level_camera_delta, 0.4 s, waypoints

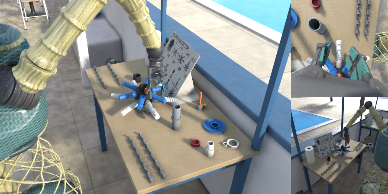R 42 787 1164, 2 98 -22, -100 0 -8, 53. Base. Camera 1775, -1 57 82, 100 2 0

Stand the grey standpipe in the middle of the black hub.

R588492457522471504499 B500500500
